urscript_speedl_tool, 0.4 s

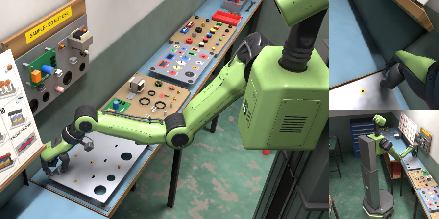R -267 974 844, 0 100 0, -96 0 -26, 10, tips 8 27 125, 15 62 126, 7 43 75, -10 40 66. Base. Camera 1011, 5 63 77, 100 -8 0

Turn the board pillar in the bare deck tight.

speedl(in_tool([-0.070, -0.028, 0.000, 0.00, 0.00, 0.19]), a=5)
rq_move(239)
set_thumb([0.001, 0.000, 0.001])
set_index([0.000, 0.000, 0.000])
set_middle([0.000, 0.000, 0.000])
set_ring([0.000, 0.000, 0.000])
set_base([0.000, 0.000, 0.007])
